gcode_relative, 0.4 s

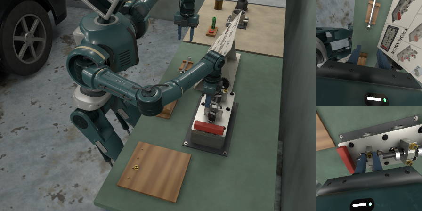R 507 -85 992, -1 0 -100, -1 100 0, 19. L 314 254 1082, -1 0 -100, 100 0 -1, 47. Base. Camera 616 -1061 1823, -24 71 -66, 95 32 0

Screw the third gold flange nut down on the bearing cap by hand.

T1 G91 G1 X-0.1 Y0.3 Z0.4 A0.0 B0.0 C25.9 S2.1
